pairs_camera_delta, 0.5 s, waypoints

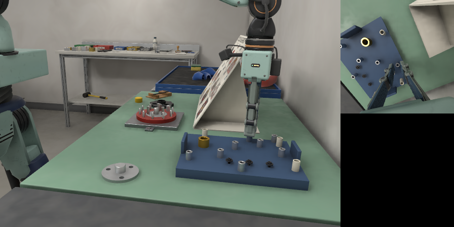R 197 30 700, -2 96 28, 36 -26 90, 22. Base. Camera 1137, 2 -96 -29

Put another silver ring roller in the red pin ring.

position x=+0 y=+10 z=+4
